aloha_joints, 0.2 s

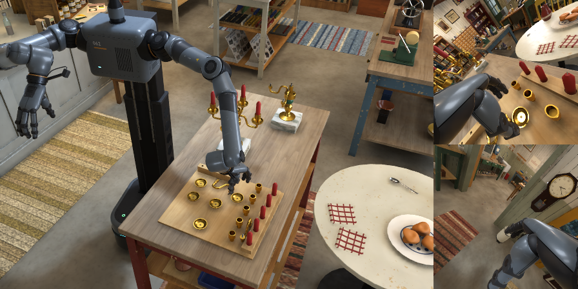R joints 79 44 -46 90 -124 92 -128, 606 -26 425, 0 0 -100, 100 0 0, 96, tips 17 -13 122, 29 106 123, 6 107 125, -18 107 121. L joints 61 81 -103 57 -85 84 -39, 388 618 102, -4 1 -100, 89 -45 -4, 70, tips 16 -3 123, 27 -90 125, 6 -90 125, -13 -40 67. Torso joints 793. Base. Camera 1471 831 1205, -75 -21 -63, -27 96 0
[1.059, 1.408, -1.804, 0.994, -1.489, 1.463, -0.676, 0.73, 0.016, -0.003, 0.123, 0.027, -0.090, 0.125, 0.006, -0.090, 0.125, -0.013, -0.040, 0.067, 1.372, 0.773, -0.804, 1.566, -2.156, 1.610, -2.227, 1.00, 0.017, -0.013, 0.122, 0.029, 0.106, 0.123, 0.006, 0.107, 0.125, -0.018, 0.107, 0.121, 0.793, 0.000, 0.000, 0.000]

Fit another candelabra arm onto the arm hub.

[1.013, 1.356, -1.805, 0.955, -1.487, 1.414, -0.661, 0.73, 0.017, -0.003, 0.123, 0.028, -0.090, 0.125, 0.006, -0.090, 0.124, -0.013, -0.040, 0.067, 1.372, 0.774, -0.804, 1.566, -2.156, 1.610, -2.227, 1.00, 0.017, -0.013, 0.122, 0.029, 0.106, 0.124, 0.006, 0.107, 0.125, -0.018, 0.107, 0.121, 0.794, 0.000, 0.000, 0.000]
